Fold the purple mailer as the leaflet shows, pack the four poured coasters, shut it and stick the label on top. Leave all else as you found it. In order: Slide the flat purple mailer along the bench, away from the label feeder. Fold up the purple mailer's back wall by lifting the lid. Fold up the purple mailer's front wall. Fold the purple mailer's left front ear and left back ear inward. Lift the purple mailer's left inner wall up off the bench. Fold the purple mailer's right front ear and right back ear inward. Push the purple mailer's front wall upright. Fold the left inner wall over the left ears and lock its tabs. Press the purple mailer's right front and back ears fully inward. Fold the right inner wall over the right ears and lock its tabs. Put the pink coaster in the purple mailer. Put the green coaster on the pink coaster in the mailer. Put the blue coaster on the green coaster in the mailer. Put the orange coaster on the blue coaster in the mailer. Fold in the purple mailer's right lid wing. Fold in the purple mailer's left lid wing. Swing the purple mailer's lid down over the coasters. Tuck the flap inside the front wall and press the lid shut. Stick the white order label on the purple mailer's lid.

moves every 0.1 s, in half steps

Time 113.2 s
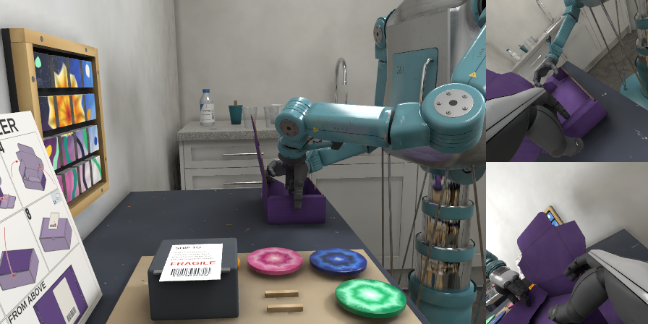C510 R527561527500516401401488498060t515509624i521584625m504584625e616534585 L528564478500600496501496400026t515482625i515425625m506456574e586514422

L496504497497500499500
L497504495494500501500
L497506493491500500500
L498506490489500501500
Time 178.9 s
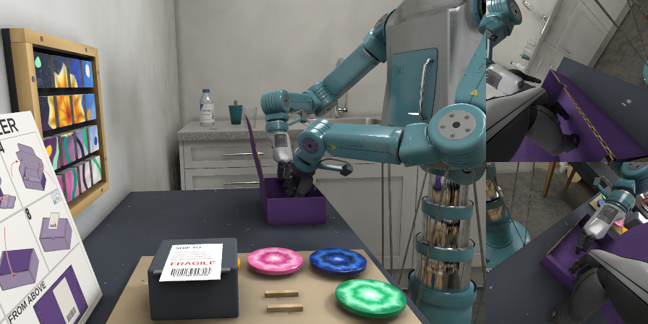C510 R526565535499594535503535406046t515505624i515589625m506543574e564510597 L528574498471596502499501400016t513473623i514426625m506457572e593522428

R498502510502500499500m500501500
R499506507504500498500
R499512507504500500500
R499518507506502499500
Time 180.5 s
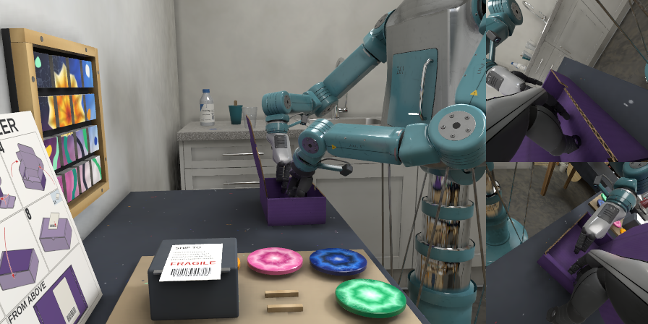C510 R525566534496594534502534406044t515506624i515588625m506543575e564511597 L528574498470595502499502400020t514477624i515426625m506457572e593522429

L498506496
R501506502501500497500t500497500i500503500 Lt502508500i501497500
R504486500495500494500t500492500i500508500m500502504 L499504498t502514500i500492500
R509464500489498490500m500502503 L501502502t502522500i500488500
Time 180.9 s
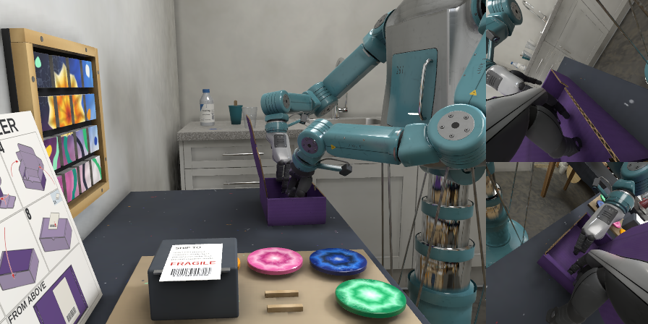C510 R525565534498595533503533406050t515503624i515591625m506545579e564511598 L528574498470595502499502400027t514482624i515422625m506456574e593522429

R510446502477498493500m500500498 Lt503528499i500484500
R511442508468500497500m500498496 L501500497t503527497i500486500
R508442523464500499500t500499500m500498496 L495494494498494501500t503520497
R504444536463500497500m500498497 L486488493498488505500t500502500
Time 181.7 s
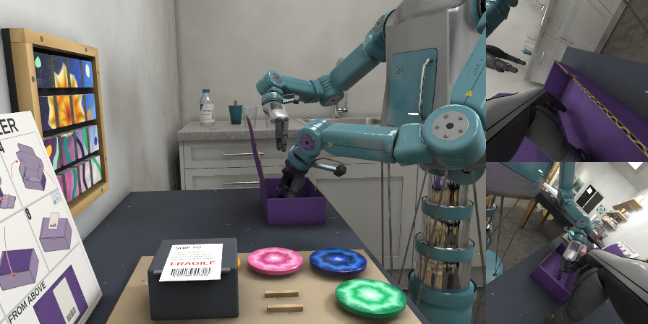C510 R526541548502599485505485401057t515498624i515596625m506543574e577503621 L520573500459591498504500400058t515503624i515404625m506456574e592523432

R486450584463500497500 L453502513500500518500
R486450584463500497500 L448502507501500511500
R486448584463500497500 L444502502
R487450581465500496500 L442500499
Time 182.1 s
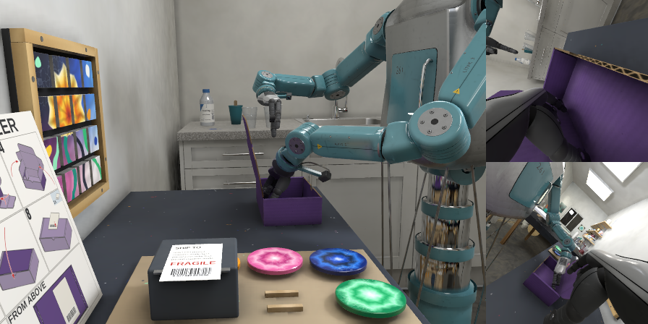C510 R523530565503591460504460409057t515498624i515596625m506543574e584498628 L509573502451587498504500400057t515502624i515404625m506456574e587521437

R488456572469500499500 L444500498
R491466555475500499500 L454496497
R497482530486500498500 L488474493500500496500
L523452487501500488500
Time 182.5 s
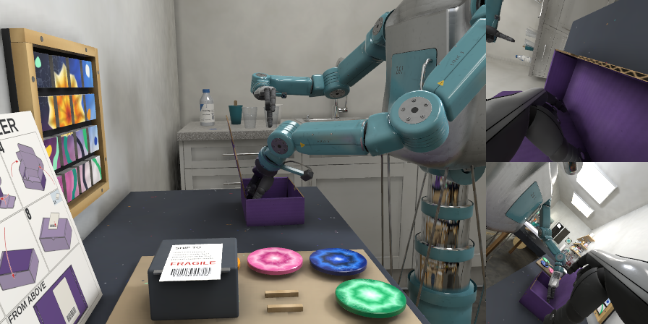C510 R521522577503582443503443418057t515498624i515596625m506543574e585498629 L501571502452588498504500400057t515502624i515404625m506456574e581516440

L542440482500500482500
L548436484500500480500
L548432484500500480500
L548432480501498479500
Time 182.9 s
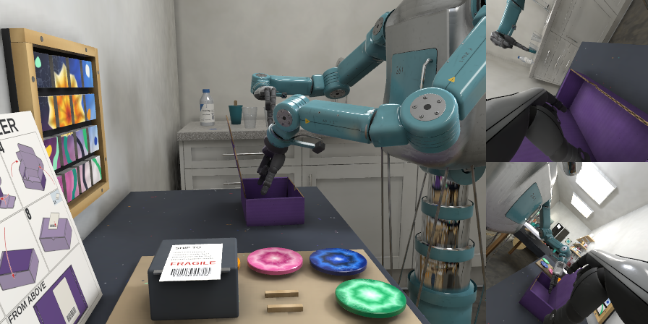C510 R521522576504582443503443418057t515498624i515596625m506543574e585498629 L511558498464593498504499400057t515502624i515404625m506456574e582515431

L547436464503494479500
L546442447504488480500
L542454425505482482500
L537468410506476484500
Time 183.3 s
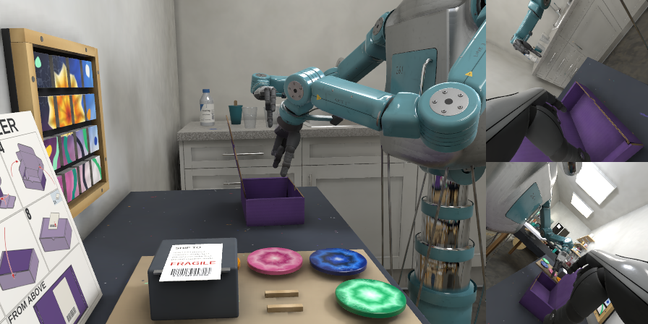C510 R521522576504582444503443418057t515498624i515596625m506543574e585498629 L520546488476597498512501401057t515502624i515404625m506456574e586513420

L535474404508472483500
L532474403506472484500
L531474401507474486500
L531474401507474486500
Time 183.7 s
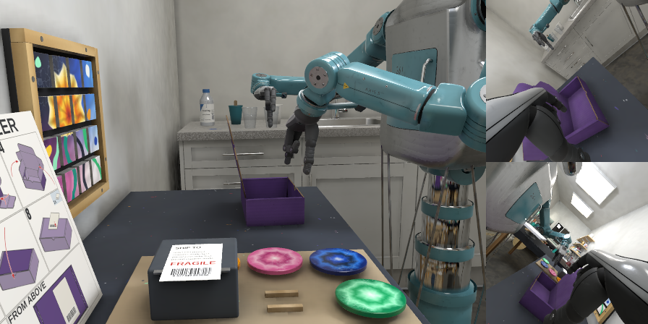C510 R521522576504582444503443418057t515498624i515596625m506543574e585498629 L528540467487599500532504405057t515502624i515404625m506456574e596510406

L532474403507472486500
L531474406505474487500
L528478418505478487500
L521484437504482489500
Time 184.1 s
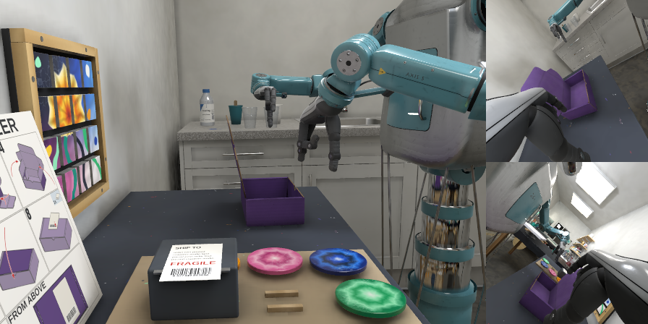C510 R521522576504582444503443418057t515498624i515596625m506543574e585498629 L535534448496600502549504413057t515502624i515404625m506456574e607504394

R498500501 L511492466
hold
hold
hold
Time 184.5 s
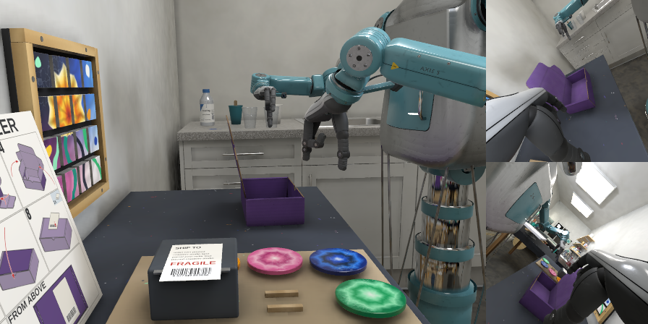C510 R521522576504583444503444418057t515498624i515596625m506543574e584498629 L536533444499600503553503415057t515502624i515404625m506456574e610503392

L500500500
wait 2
L500498500
R503500501
hold
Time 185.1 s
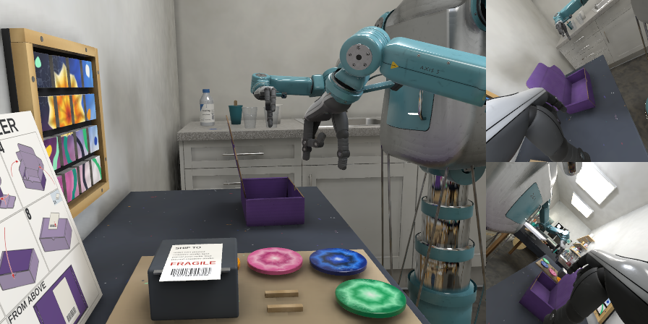C510 R521522577504583444503444418057t515498624i515596625m506543574e585498629 L536533443499600503553503415057t515502624i515404625m506456574e610503392

R500500500
hold
R500506500e499512494 L499506498
R500520500e498540486 L499520498e499516498
R500538500e496568478 L500538500e497530495
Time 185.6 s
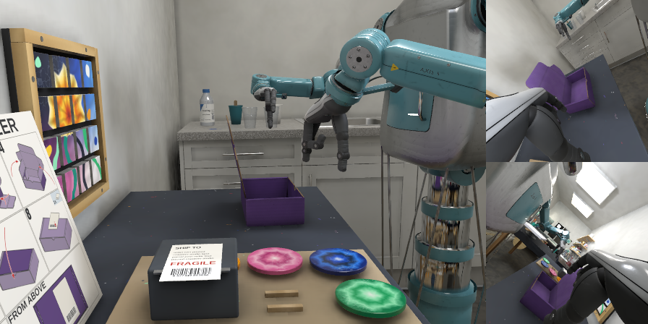C510 R521524577503582444503443418057t515498624i515596625m506543574e585501628 L536535443499600503553503415057t515502624i515404625m506456574e610504391

R499552498e497580475 L500552500501500497500e498540492
R497554499e496576478 L498554501e498540492
R500548500e496566482 L500548500e498540492
R500542500e496562486 L500542500e498538492
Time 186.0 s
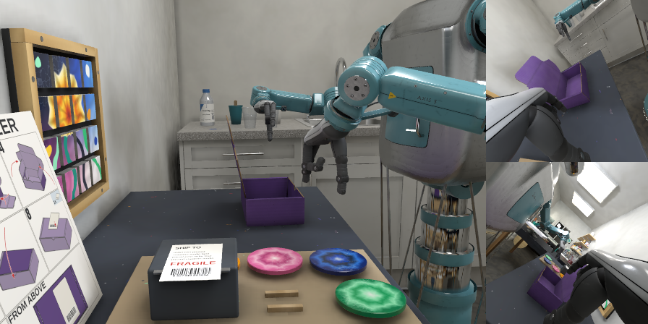C510 R521535576504582444503443418057t515498624i515596625m506543574e584517623 L536546443500600504553503415057t515502624i515404625m506456574e610512390

R500540500e496560486 L500540500e498536492
R500532500e496558486 L500532500e498532490
R503516501e495546489 Le497520488
Re497524493 L500502500499500503500
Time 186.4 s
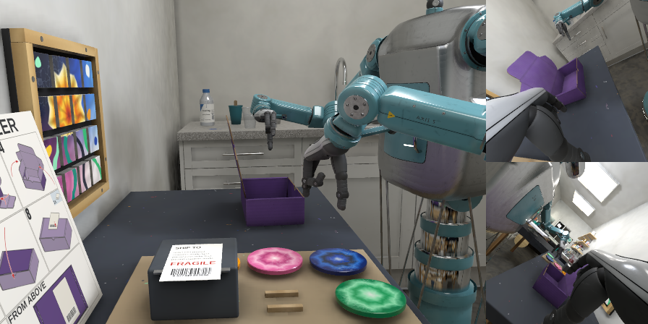C510 R521541577504582444503443418057t515498624i515596625m506543574e583529620 L536552443500600503553503415057t515502624i515404625m506456574e609519388

R500498500
hold
hold
L500502500
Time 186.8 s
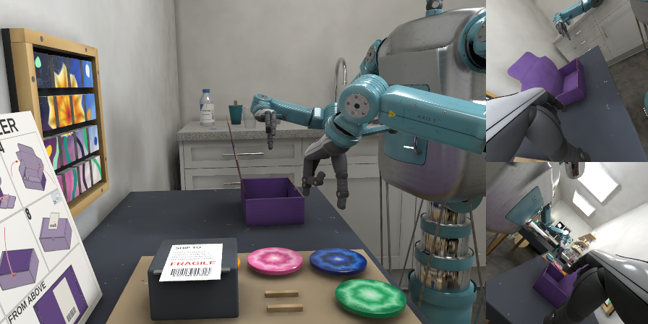C510 R521541577504583444503444418057t515498624i515596625m506543574e583529620 L536552443499600503553503415057t515502624i515404625m506456574e609519388

B502505498
B506516492
B512529484
B517541478
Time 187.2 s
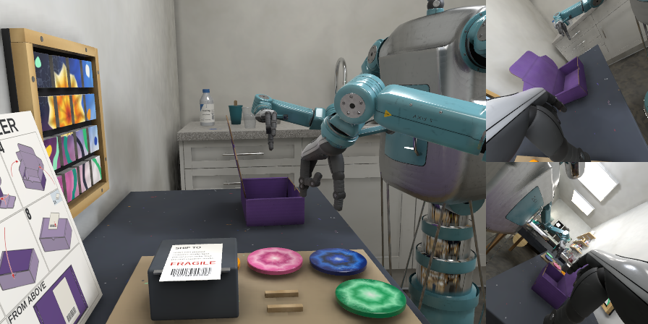C510 R521541573502582443501443418057t515498624i515596625m506543574e584529614 L533552439499600503551503414057t515502624i515404625m506456574e604519382

B520549473
B522553471
B523554471
B521550473
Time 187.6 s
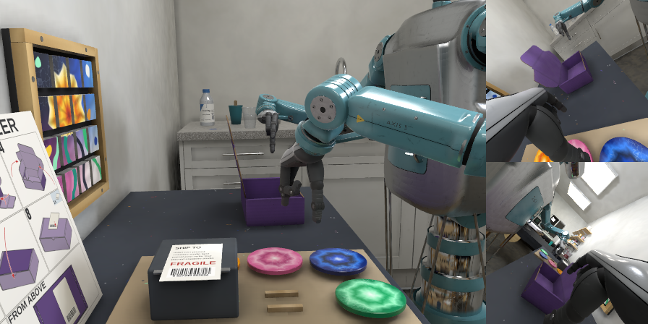C510 R520541558497582444494443418057t515498624i515596625m506543574e586529595 L521552424499600503543503410057t515502624i515404625m506456574e587519361

B518543476
B513532482
B508519489
hold
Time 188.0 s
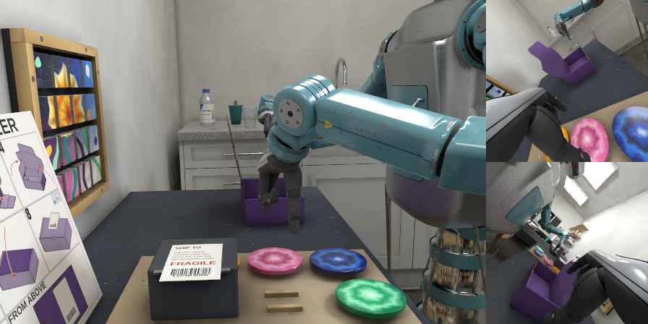C510 R519541549494583444489444418057t515498624i515596625m506543574e587529582 L511552415499600503538503408057t515502624i515404625m506456574e574519348

hold
hold
hold
hold
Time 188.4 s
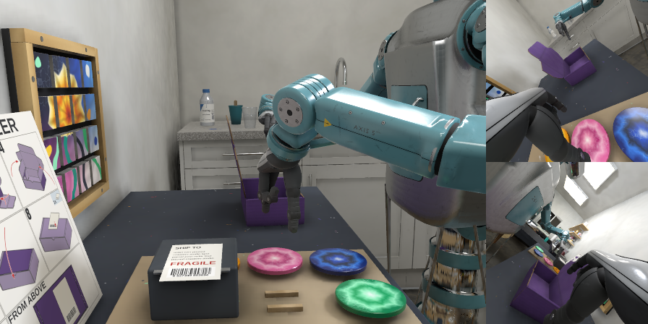C510 R519541549494583444490444418057t515498624i515596625m506543574e587529582 L512552416499600503538503408057t515502624i515404625m506456574e574519349

hold
hold
Li500499500
Lt500506500i501492498m499499507
Lt498518495i503480492m498483528
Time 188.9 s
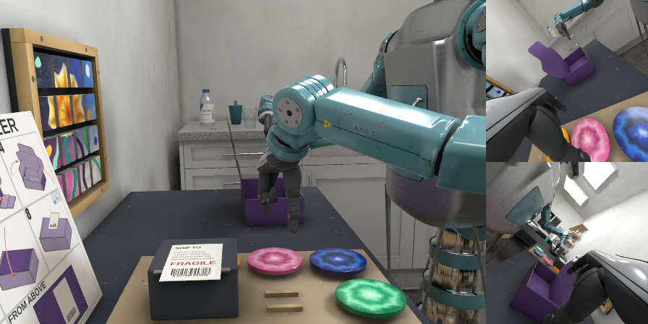C510 R519541549494583444490444418057t515498624i515596625m506543574e587529582 L512552415499600503538503408060t515504624i515402625m506456576e574519348

Lt498526489i505474487m498446540
Lt501526484i505476486m499424527
Lt501517487i503484489m500431504
hold
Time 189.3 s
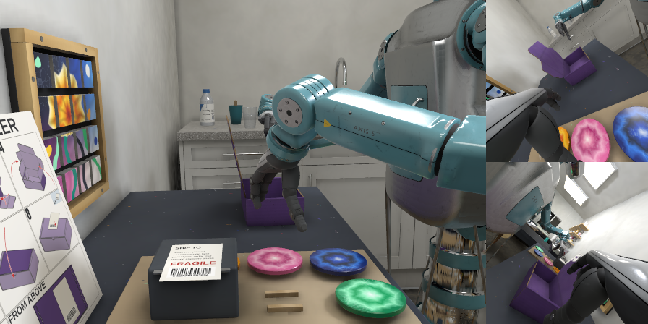C510 R519541549494583444490444418057t515498624i515596625m506543574e587529582 L512552415499600503538503408096t515534610i520373610m504384615e574519348

Lt500503496
hold
Ri500501500
Rt500494499i501508497m500502507
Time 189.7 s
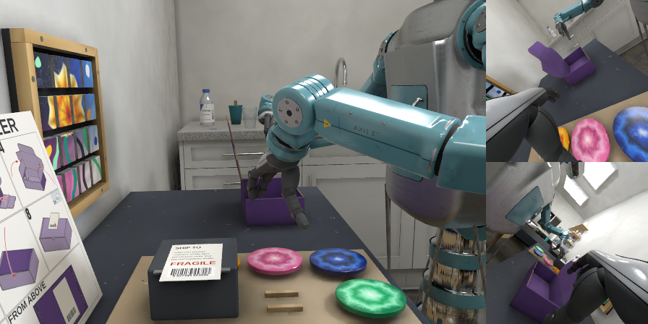C510 R519541549494583444490444418057t515498624i515597625m506543575e587529582 L512552415499600503538503408096t515537606i521370607m504370608e574519348

Rt500482495i502520492m498516527
Rt499473489i504527487m497554540
Rt499474486i505523487m498576527
Rt500482486i504515489m500570504
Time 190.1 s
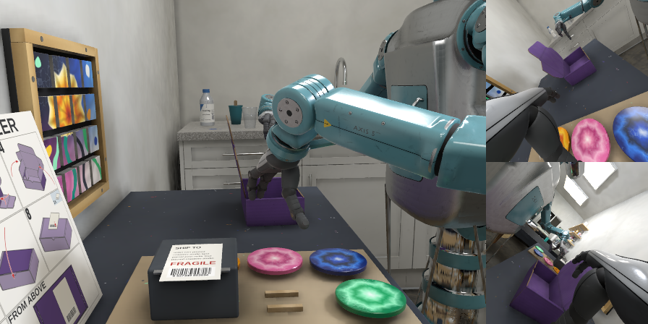C510 R519541549494583444490444418096t514469613i520625612m503605617e587529582 L512552415499600503538503408096t515537606i521370607m504370608e574519348

Rt500492493m501540492
Rt501497496
Rm500504498
hold
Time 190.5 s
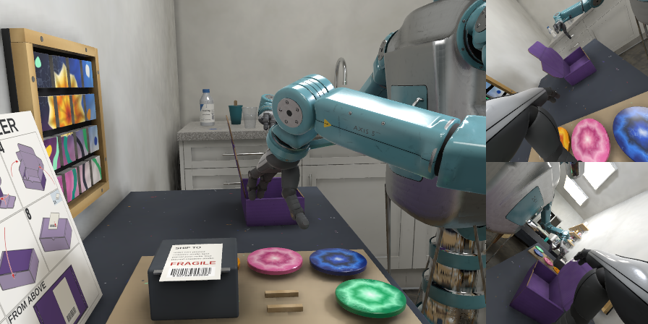C510 R519541549494583444490444418096t516464607i521629607m504630608e587529582 L512552415499600503538503408096t515537606i521370607m504370608e574519348

Le504528518
Le507550534
Le507558543
Le505556548
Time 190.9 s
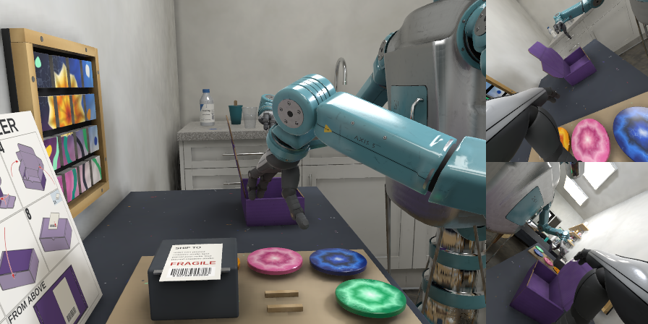C510 R519541549494583444490444418096t516464607i521629607m504630608e587529582 L512552415499600504538504408096t515537606i521370607m504370608e575527354

Le503554554
Le502546552
hold
hold
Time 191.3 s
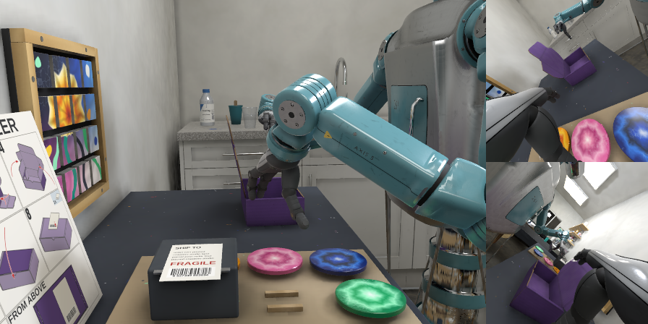C510 R519541549494583444490444418096t516464607i521629607m504630608e587529582 L512552415499600504538504408096t515537606i521370607m504370608e576536363

hold
L496530497500498500500t500498502i500503502m500501501
L494560496t500493507i500509507m500507506
L495576498500498500500t500488510i500513510m500512510
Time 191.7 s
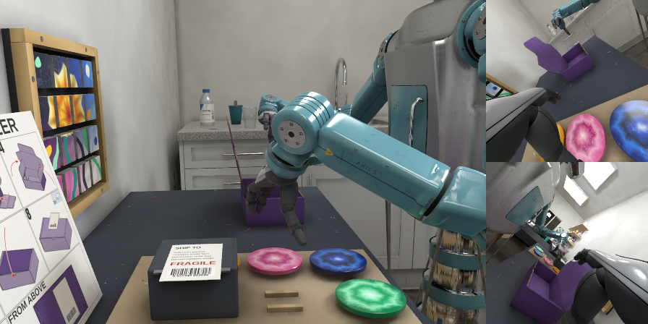C510 R519541549494583444489444418096t516464607i521629607m504630608e587529582 L511560415499600504539503408096t515533610i521375612m504374612e578537364

L497574499t500489508i501512509m500512509
L498560501t500491506i501512509m500512509e520518515
L500540500499500503500i500512507m500512507
L500520500t500496502i500514506m500512506
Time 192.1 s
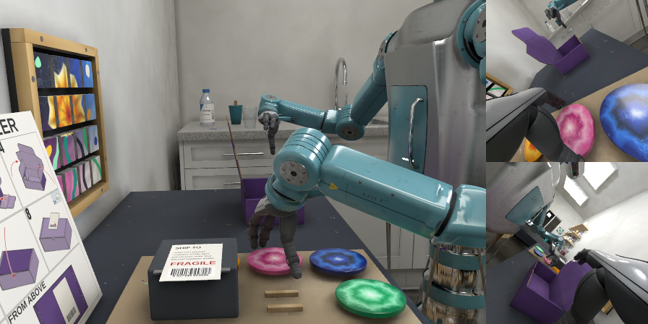C510 R519541549494583444489444418096t516464607i521629607m504630608e587529582 L511571415499600503539504408096t515521618i521391623m504390623e582540366

Lt500497502i500515504m500512503
Lt500495503i500510502m500511502
Lt500492504i500509500m500511500
Lt500491504i500511500m500512500
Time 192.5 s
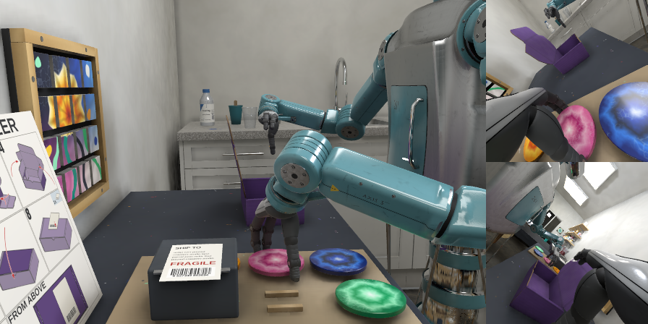C510 R519541549494583444490444418096t516464607i521629607m504630608e587529582 L510572415498600503539503408095t515515622i521405625m505404625e583540366

Lt500489503i500511500m500512500
Lt500495501i500503500m499500500
Lt500484504i499508501m500501500
Lt500473505i499514501m500505500
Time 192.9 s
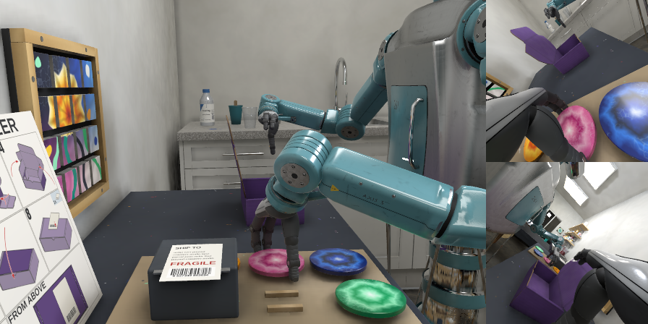C510 R519541549494583444490444418096t516464607i521629607m504630608e587529582 L510572415498600503539503408091t515513623i521407625m504406625e583540366

Lt500472504i499518501m500508500
Lt500471504i499524499m500514499
Lt501470505
Lm501514499
Li499522499m501512499
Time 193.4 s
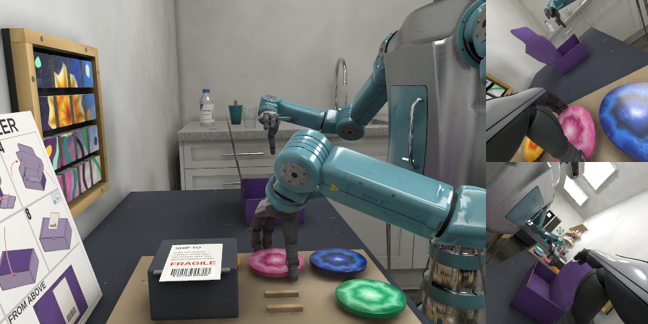C510 R519541549494583444490444418096t516464607i521629607m504630608e587529582 L510571415498600503539503408090t515513623i521408625m504407625e583540366

L499496498
L500472500
L502442504
L507424519
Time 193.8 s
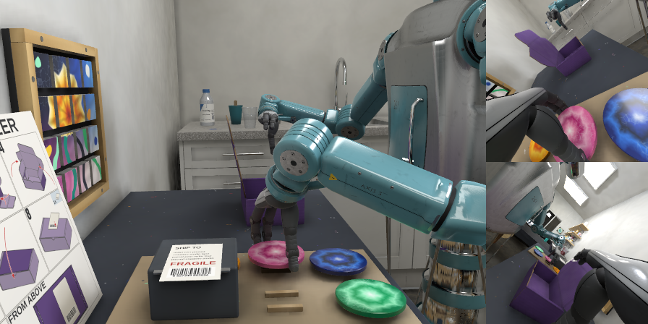C510 R519541549494583444489444418096t516464607i521629607m504630608e587529582 L510566415498600503539504408090t515513623i521408625m504407625e581539365

L514422540
L525446568
L534474590e482520542
L536490600e483526554
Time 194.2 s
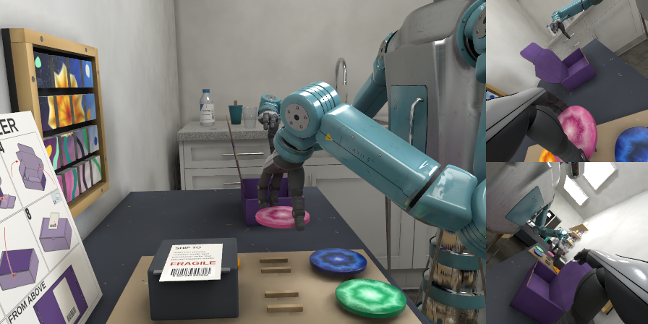C510 R519541549494583444490444418096t516464607i521629607m504630608e587529582 L515554428498600503539503408090t515513623i521408625m504407625e576540369

L534492601e483524559
L528496602e477522564
L519496606502500499500e471518571
L506498608e466512578
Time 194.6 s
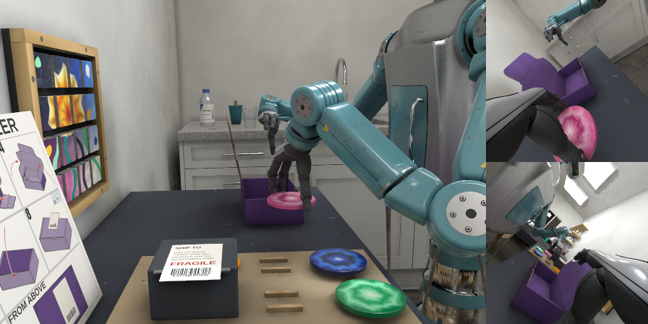C510 R519541549494583444490444418096t516464607i521629607m504630608e587529582 L521553450499600503540503408090t515513623i521408625m504407625e571544383

L495498606e465506581
L486500606t500469505e456494571
L481500606e442476551
L480502604e432462539
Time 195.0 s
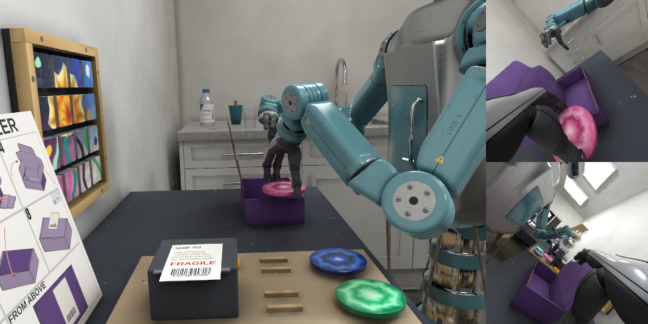C510 R519541549494583444490444418096t516464607i521629607m504630608e587529582 L519553473499600503539503408090t515513623i521408625m504407625e561543398

L480502602e438462547
L478502603e457472569
L480502602
L483502590e480476569
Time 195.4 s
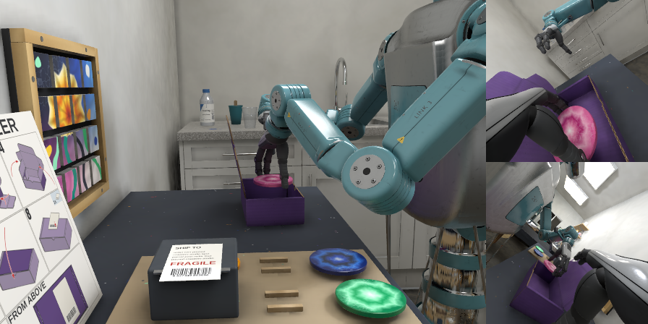C510 R519541549494583444490444418096t516464607i521629607m504630608e587529582 L515554494499600503539503408090t515513623i521408625m504407625e551536412

L487500570e475468545
L492500539e481476520
hold
L498500501
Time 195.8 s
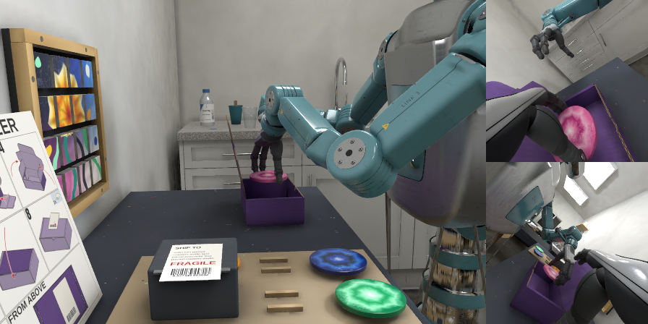C510 R519541549494583444489444418096t516464607i521629607m504630608e587529582 L513554504499600503539503408090t515513623i521408625m504407625e547532418

hold
L500506500
L500532500e496500486
L498564501e500506482
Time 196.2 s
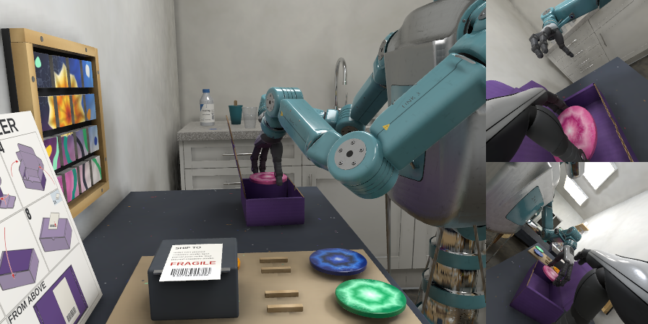C510 R519541549494582444490443418096t516464607i521629607m504630608e587529582 L513557504499600503539504408090t515513623i521408625m504407625e547532417

L498580501e512514488
L501578502
L502560499
L500542500
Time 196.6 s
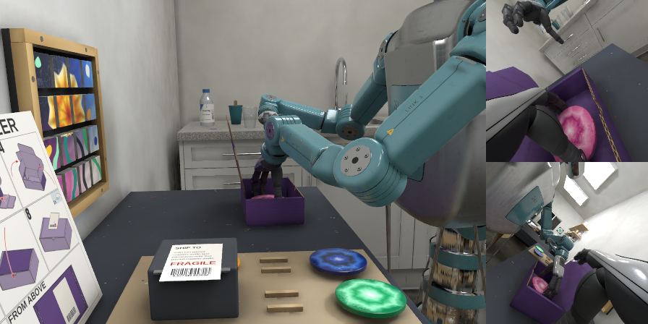C510 R519541549494583444490444418096t516464607i521629607m504630608e587529582 L513572505499600503539503408090t515513623i521408625m504407625e550535415

L500522500
Lt499470505i499522499m502512499
hold
hold
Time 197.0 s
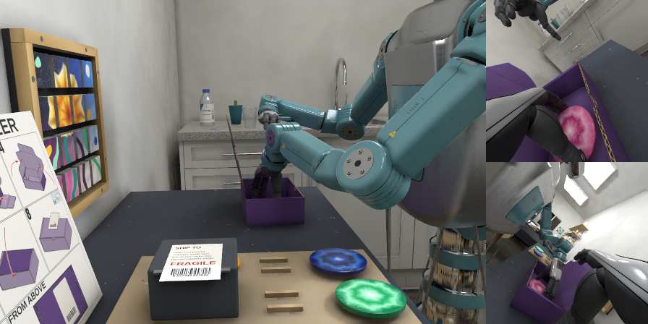C510 R519541549494583444490444418096t516464607i521629607m504630608e587529582 L513575505499600504540504408090t514513623i521408625m504407625e551536415

Lt500485504i499511501m500506500
Lt501500500i499500500m499500500
Lt500501500i500499500m499499500
Lt500501500i500498500m500498500
